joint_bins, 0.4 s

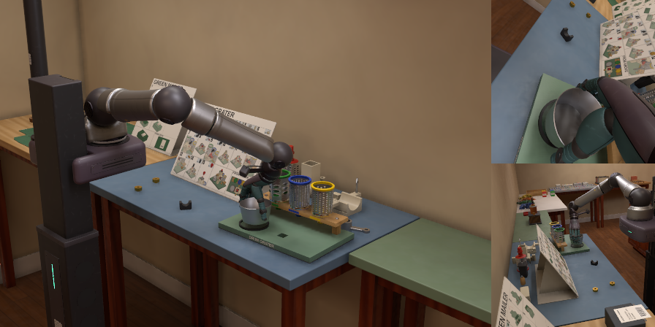R joints 92 79 56 76 149 -74 62, 336 -362 953, 0 -1 -100, 21 98 -1, 96, tips 15 -12 123, 21 105 124, 4 97 126, -12 96 122, -28 105 102. Torso joints 851. Base. Camera -1014 -1708 1759, 66 68 -32, 71 -70 0

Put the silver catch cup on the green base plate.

128 128 128 129 128 129 129 222 129 128 128 127 128 128 128 128 128 128 128 128 128 128 128 128 128 128 128
